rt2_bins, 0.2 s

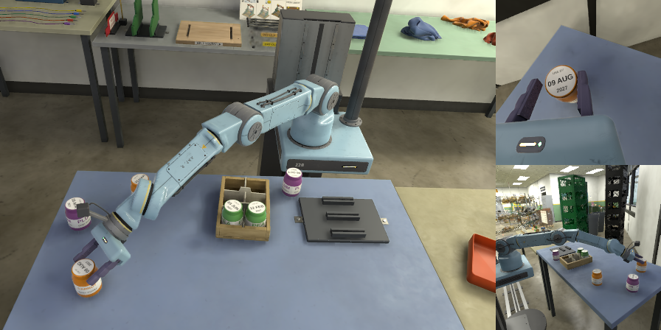R 698 -627 74, 56 -70 -45, -78 -62 0, 60. Camera 1249 -328 803, -78 7 -63, 3 100 7

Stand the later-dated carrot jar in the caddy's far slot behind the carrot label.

0 128 128 128 128 128 128 102
